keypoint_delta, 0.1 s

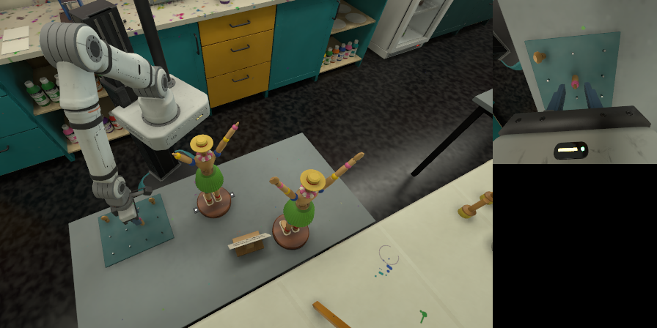R -396 866 367, 0 100 0, 44 0 -90, 37. Base. Camera 1662, 1 82 57, 100 -1 0

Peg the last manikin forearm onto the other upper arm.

R500525500502501499502500499 B500500500
